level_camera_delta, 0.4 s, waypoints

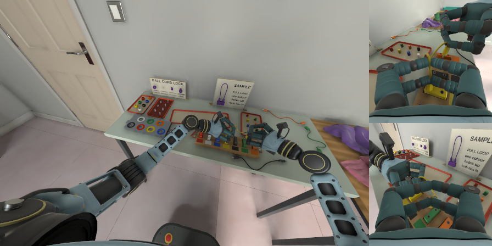R 277 401 359, -53 24 82, 84 0 54, 0, tips 19 -3 109, 19 6 111, -19 5 110, -19 -5 110. L 236 438 384, 97 25 3, 3 0 -100, 0, tips 19 6 110, 19 -9 109, -19 -5 108, -19 5 108. Base. Camera 513, 0 71 70, 100 0 0

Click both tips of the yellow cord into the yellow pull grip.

R500500500t500514487i500478478m500481480r500519480 L500509500500500500500t500485487i500521481m500518483r500484484
